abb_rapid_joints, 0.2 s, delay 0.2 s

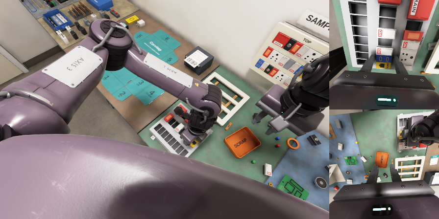R joints 131 52 -121 135 -75 19 -162, 352 -195 303, 0 0 -100, 50 87 0, 33. L joints 78 5 -113 96 -67 -14 60, 341 -30 58, 0 0 -100, 87 -50 0, 56. Torso joints 841. Base. Camera 117 17 712, 44 14 -89, 30 -95 0
T_ROB_R: MoveAbsJ [131.5,52.0,-120.7,134.8,-75.1,19.4,-161.6], vmax, fine, tool0;
T_ROB_R: g_MoveTo 33.0;
T_ROB_L: MoveAbsJ [78.1,5.3,-112.8,95.7,-67.3,-14.1,59.9], vmax, fine, tool0;
T_ROB_L: g_MoveTo 55.6;
Set_torso [841.4];
Set_base [0.0,0.0,0.0];

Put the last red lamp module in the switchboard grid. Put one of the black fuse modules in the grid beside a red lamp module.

T_ROB_R: MoveAbsJ [131.5,53.0,-121.3,133.6,-75.7,19.2,-162.5], vmax, fine, tool0;
T_ROB_L: MoveAbsJ [78.8,5.6,-112.1,96.6,-68.1,-13.8,60.4], vmax, fine, tool0;
